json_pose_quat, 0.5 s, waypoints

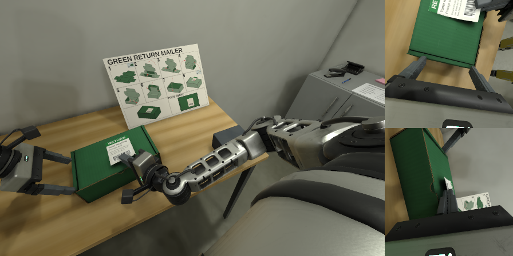R 448 -37 946, 92 36 -17, 19 -1 98, 0. L 496 115 941, -3 -48 -87, -100 5 1, 104. Base. Head -36 45. Camera 104 -48 1351, 57 -42 -71, -59 -81 0
{"right": {"position": [0.448, -0.037, 0.946], "rotation": [0.341, 0.457, 0.614, 0.546], "gripper": 0.000}, "left": {"position": [0.496, 0.115, 0.941], "rotation": [0.185, 0.669, -0.699, 0.170], "gripper": 0.104}, "base": [0.000, 0.000, 0.000], "head": [-0.629, 0.786]}

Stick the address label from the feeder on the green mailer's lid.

{"right": {"position": [0.424, -0.036, 0.953], "rotation": [0.340, 0.458, 0.614, 0.545], "gripper": 0.013}, "left": {"position": [0.496, 0.116, 0.930], "rotation": [0.174, 0.671, -0.700, 0.168]}}
